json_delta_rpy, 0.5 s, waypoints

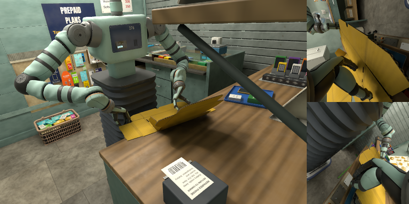R 279 -199 856, 14 1 -99, -1 100 1, 8, tips 13 29 104, 18 49 105, 4 50 105. L 399 106 875, 79 6 -61, -1 100 8, 69, tips 12 2 105, 13 -80 105, 3 -80 105. Base. Camera 955 -521 1311, -72 55 -43, 63 78 -6

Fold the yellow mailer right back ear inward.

{"right": {"position": {"x": 34.8, "y": -12.9, "z": 0.1}, "rotation": {"roll": -0.1, "pitch": -0.1, "yaw": 0.0}, "thumb": {"thumb_x": -0.1, "thumb_y": -0.1, "thumb_z": 0.0}, "index": {"index_x": 0.4, "index_y": -0.3, "index_z": 0.3}, "middle": {"middle_x": 0.0, "middle_y": -0.2, "middle_z": -0.1}}, "left": {"position": {"x": 2.4, "y": 0.8, "z": -5.4}, "rotation": {"roll": 1.1, "pitch": 0.0, "yaw": 0.0}, "grip": 0.85, "thumb": {"thumb_x": 0.1, "thumb_y": 0.2, "thumb_z": 0.0}, "index": {"index_x": 9.1, "index_y": 0.2, "index_z": 0.6}, "middle": {"middle_x": 0.4, "middle_y": 0.0, "middle_z": 0.0}}}
